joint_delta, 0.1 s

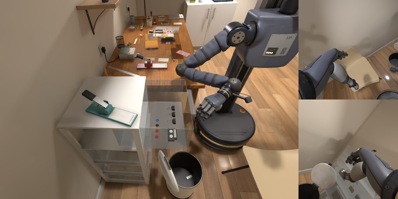R joints 3 53 -29 134 -26 -104 84, 440 -394 820, 36 -44 -82, 53 -63 57, 33, tips 15 22 124, 21 67 125, 4 73 125, -12 74 122, -27 88 110. L joints 132 9 -82 91 -85 98 -97, 437 -62 1187, 0 0 -100, -100 0 0, 96, tips 15 12 123, 21 -106 124, 4 -106 125, -13 -107 122, -28 -104 102. Torso joints 587. Camera 900 -622 1416, -70 -8 -71, -6 100 -5

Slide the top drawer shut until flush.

R466539541494531531526493t500502500i500495500m500495500r500495500l499502499 L500499500499500500500500
